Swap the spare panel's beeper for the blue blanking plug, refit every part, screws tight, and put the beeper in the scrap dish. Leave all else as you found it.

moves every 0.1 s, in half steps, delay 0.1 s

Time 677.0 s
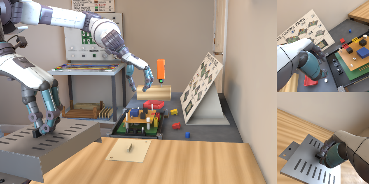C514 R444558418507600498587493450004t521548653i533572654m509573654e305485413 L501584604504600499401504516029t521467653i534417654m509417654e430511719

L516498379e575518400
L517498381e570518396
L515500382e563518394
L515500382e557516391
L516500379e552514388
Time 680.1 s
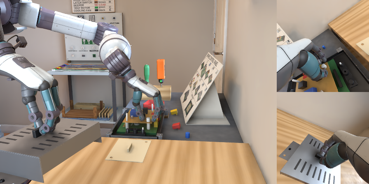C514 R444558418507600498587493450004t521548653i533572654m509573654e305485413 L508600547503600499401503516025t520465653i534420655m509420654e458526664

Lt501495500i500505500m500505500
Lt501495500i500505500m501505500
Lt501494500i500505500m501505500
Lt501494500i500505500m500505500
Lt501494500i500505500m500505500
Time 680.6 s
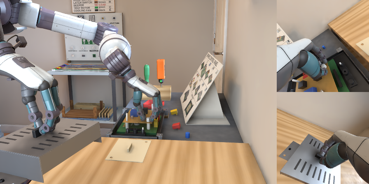C514 R444558418507600498587493450004t521548653i533572654m509573654e305485413 L508600547503600499401503516013t521461654i534427655m509427655e458526664

Lt500493500i500505500m500505500
Rt503529488i498484493 Lt500492499m500500499
Lt501493498m500503499
Lt502486495i499506498m499506497
Lt503478492i498510496m499511495
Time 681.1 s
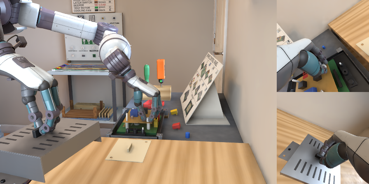C514 R444558418507600498587493450004t521548653i533572654m509573654e305485413 L508600546503600499401503516007t521457654i534431655m509430655e458526664

Lt503476491i497511495m499512494
L501502502
L501496502m499511495
L501492502i498511496
L501490502
L501488502
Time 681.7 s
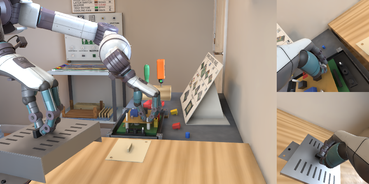C514 R444558417507600498587493450004t521548653i533572654m509573654e305485413 L508600547503600500401503516004t521456653i534432654m509431654e458526664

L501486502
hold
hold
hold
hold
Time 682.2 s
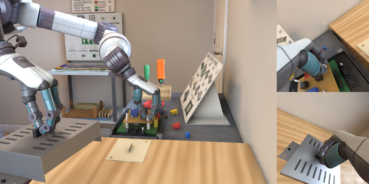C514 R444558418507600498587493450004t521548653i533572654m509573654e305485413 L508598547504600499401504516003t522455653i535432655m509432654e458525665

hold
L500484500t502479493
L503468497t502481494i497510496m499509496
L518464484t502482494i497509496
L534480469t501483495i497508497m499508497e513484463
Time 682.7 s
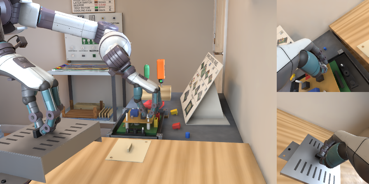C514 R444558418507600498587493450004t521548653i533572654m509573654e305485413 L509595547504600499401504516003t522455653i535432655m509432654e458524665

L557506446t501484495e517496436
L574528429e514508415
L580546424m500507496e511520402
L584542423t501485495e506518398
L580544427499500496500e500520395
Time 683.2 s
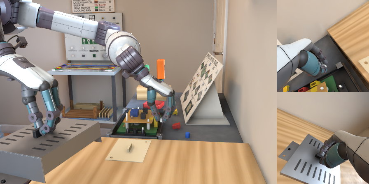C514 R444558417507600498587493450004t521548653i533572654m509573654e305485413 L523598533503600500401503516004t521455653i534431655m509432655e461524648

L572548434e494522397
Rt504529488i498485494 L549556453
L525564476
L508552494
L503528500
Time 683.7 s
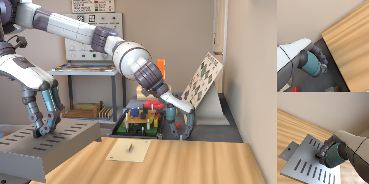C514 R444558417507600498587493450004t521548653i534571654m509573654e305485413 L538611519503600500401503516004t522456653i534431655m509432654e460530626

L500510503
L498506501m499506498
hold
hold
hold
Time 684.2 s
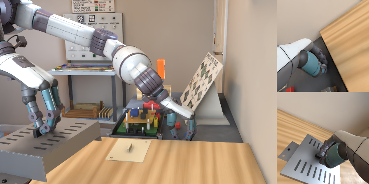C514 R444557418507600498587493450004t521548653i534571654m509573654e305485413 L538614519505600499401505516004t521455653i534431655m509431654e459532625

Lt501489497i499507498m500505498
Lt500496499i500502499m500502499
L500502500t500501500i500499500m500499500
hold
Lt500501500i499499500m500499500
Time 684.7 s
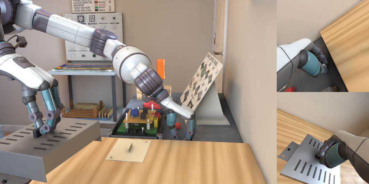C514 R444558418507600498587493450004t521548653i534571654m509573654e305485413 L539614519505600499401505516005t521456653i535430655m509431655e459532625

Lt500501500m500499500
Rt505529488m499487494 Lt500504500i499497500m500497500
Lt500508500i500493500m500492500
Lt500513500i500487500m500487500
Lt500517500i500487499m500486499
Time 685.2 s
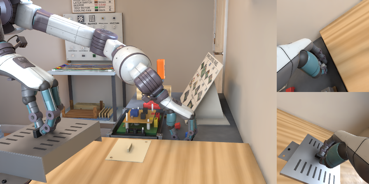C514 R444558418507600498587493450004t521548653i534571654m509573654e305485413 L539614519505600499401505516011t521458653i534426655m509427655e459532625

Lt500519499i500489499m500489499
Lt500519499i500493500m500492500
Lt500515499
hold
Lt500504500
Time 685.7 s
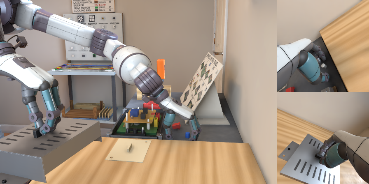C514 R444558418507600498587493450004t521548653i534571654m509573654e305485413 L538614519505600499401505516050t521481652i534411655m509410654e459532625

Lt500500501
L500498500t500498502
L500486500t500496502
L500470503t501495501e508480509
L497446505t500493500e513468518
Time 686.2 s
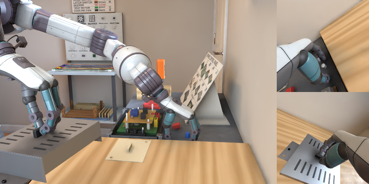C514 R444558417507600498587493450004t521548653i534571654m509573654e305485413 L538614519504600499401505516052t521483653i534410655m509410654e459532625

L489432512t500493500e513464531
L468434533e512470558
L447444558500500503500e508474587
L431458574501500504500e502482601
L428464579e497484602
